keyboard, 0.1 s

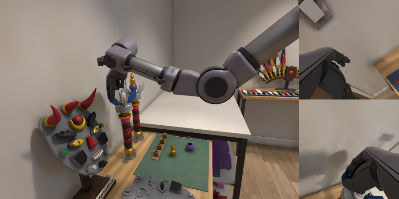R -175 186 652, -16 98 -6, -43 -2 90, 3, tips 15 38 124, 21 57 125, 5 55 125, -12 43 56, -28 40 50. L -323 218 -53, 0 100 0, 94 0 -34, 96, tips 15 12 123, 26 -105 124, 5 -106 125, -16 -106 122, -40 -102 103. Base. Camera 500, -2 30 95, 100 6 0

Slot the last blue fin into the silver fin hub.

R> d3 r1 s5 q7 x2
